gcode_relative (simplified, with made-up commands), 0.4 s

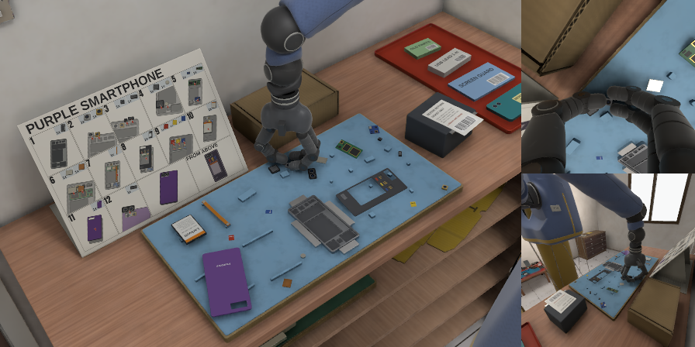R 787 -87 25, 1 0 -100, -83 -56 -1, 2, tips 0 -14 159, 15 8 159, -15 14 161. Camera -46 645 1034, 58 -45 -68, -67 -74 -8

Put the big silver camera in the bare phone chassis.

G91 G1 X0.0 Y0.1 Z4.7 A0.0 B0.0 C0.0 S0.0
